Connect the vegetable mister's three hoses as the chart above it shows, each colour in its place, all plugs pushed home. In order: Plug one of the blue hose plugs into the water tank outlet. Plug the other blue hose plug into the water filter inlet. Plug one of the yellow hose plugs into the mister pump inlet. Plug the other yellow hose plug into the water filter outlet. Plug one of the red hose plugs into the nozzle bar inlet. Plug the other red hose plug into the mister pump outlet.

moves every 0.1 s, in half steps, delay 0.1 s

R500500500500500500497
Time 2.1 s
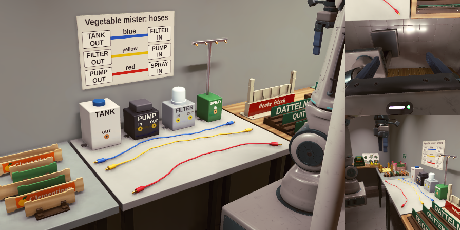C522 R629563553500600500581500559110e608510468

R486506499501496502500
R463516500501492502496
R436526499504486502500
R412536498505480503495
R398542497505476506500
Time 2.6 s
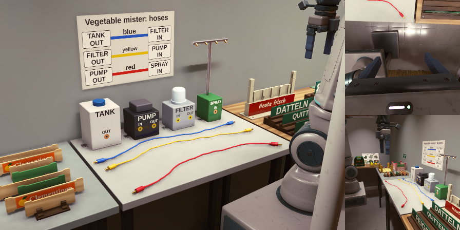C522 R617568553499600503575499566098e613510463

R395544497506476508495
R394544498506478508500
R395544497506478508496
R395544497506476508500
R395544497504476507495
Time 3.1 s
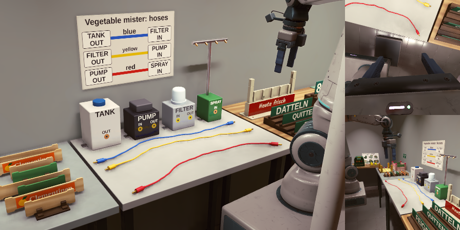C522 R592578552493600507561499579089e615511462

R395542497504476507500
R395544497505476509495
R395544497505476509500
R397544496505476509496
R395542497504476507500
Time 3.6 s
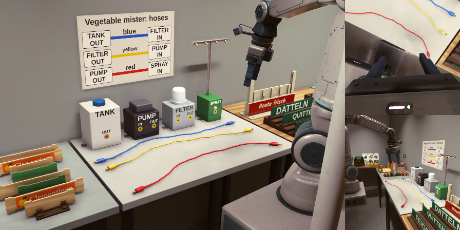C522 R562591550483598508540500592075e606510468

R397542496504478507495
R397544496502478509500
R395544494503476510495
R394544495503476510500
R395544497502476509495
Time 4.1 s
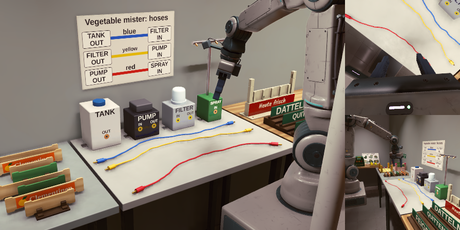C522 R535603548475597506520500598065e588510474

R395544497502476509500
R397544496501476510496e416520521
R398544494501476510500e417524523
R397544493501476510495e421528525
R397544496501476510500
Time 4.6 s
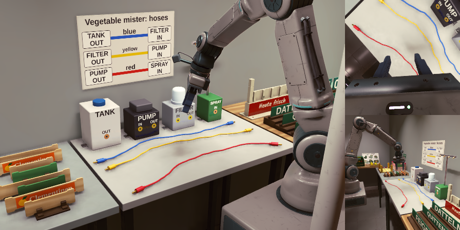C522 R508615546467595500498500600051e566516481

R398544494501476510495
R398546494499476508500
R397546493499476508495
R397546493498476510500
R398546494498476510495
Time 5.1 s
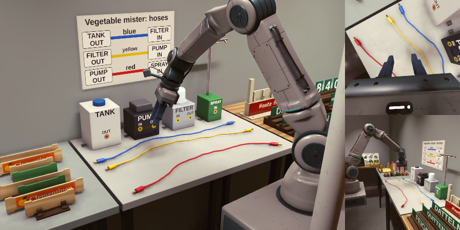C522 R481627544462592491476500597041e548526490

R400548493499476508500e436556533
R400548493499476508495e435562531
R400550490496476508500e439568533
R401550492496476508497e442574536
R411550494496478508500e447576534
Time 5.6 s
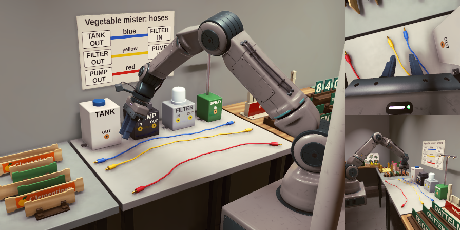C522 R457639542459589480458500591028e534539497

R421548493498480507500
R442540494498484504500
R462530495500488503500
R482518497500494503500
R494508500500498503497
